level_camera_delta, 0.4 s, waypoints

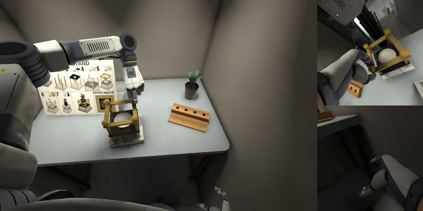R 237 758 88, -40 70 59, 83 0 56, 96, tips 15 -12 123, 21 106 124, 4 106 125, -13 107 122, -28 104 102. L -118 423 424, -1 100 0, -28 0 96, 29, tips 15 -25 124, 24 -69 125, 6 -69 126, -10 -42 58, -22 -41 52. Base. Camera 1430, 0 75 66, 100 0 0

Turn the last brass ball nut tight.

R500500500t500500500i500500500r500500500 L499500499500399499501t500501500i500499500m500499500r500501505l502503506 B500500500
